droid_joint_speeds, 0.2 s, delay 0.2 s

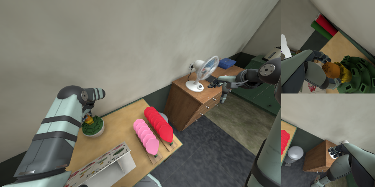R joints 161 -16 -55 114 -55 -20 -5, 454 -331 521, 0 0 -100, 100 0 0, 81, tips 13 -10 103, 18 89 104, 3 90 105, -11 90 102. L joints 105 10 4 64 61 -48 82, 483 411 211, -1 2 -100, 70 -72 -2, 50, tips 13 -8 104, 20 -71 105, 5 -71 105, -8 -34 55. Torso joints 839. Base. Camera 137 3 825, 71 2 -71, 3 -100 0

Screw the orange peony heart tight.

[0.00, 0.00, 0.00, 0.00, 0.00, 0.00, 0.00, 0.00, 0.000, 0.000, 0.000, 0.000, 0.000, 0.000, 0.000, 0.000, 0.000, 0.000, 0.000, 0.000, 0.05, 0.01, 0.02, 0.09, -0.02, 0.09, -0.02, 0.49, 0.000, -0.025, 0.000, 0.000, 0.028, 0.000, 0.000, 0.023, 0.000, 0.000, 0.000, 0.000, 0.000, 0.000, 0.000, 0.00]
